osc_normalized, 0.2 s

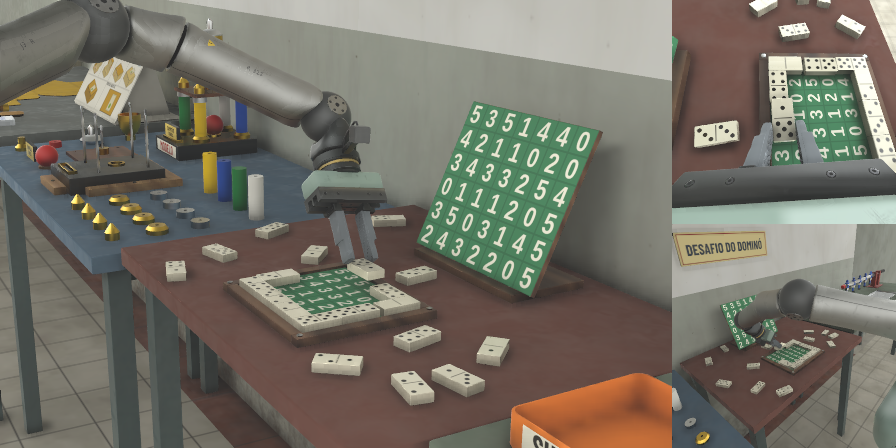R 652 14 50, -11 -64 -76, -99 0 14, 27. Base. Camera -6 -1122 475, 46 84 -28, 88 -48 0

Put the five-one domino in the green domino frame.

[0.004, 0.001, -0.074, 0.000, 0.000, -0.016, 1.00, 0.000, 0.000, 0.000]
